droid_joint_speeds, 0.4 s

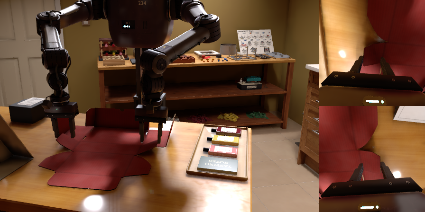R joints 79 20 -103 55 -69 3 123, 588 -154 957, 0 5 -100, 7 -100 -4, 52. L joints 77 26 -98 64 -70 -3 132, 563 169 955, 0 -4 -100, 7 -100 4, 51. Torso joints 897. Base. Camera 1645 437 1445, -93 -20 -31, -21 98 0

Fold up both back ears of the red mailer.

[0.08, -0.10, 0.12, 0.05, -0.15, -0.01, 0.18, 0.55, 0.09, -0.14, 0.10, 0.00, -0.14, 0.02, 0.11, 0.55, -0.001, 0.000, 0.000, 0.000]
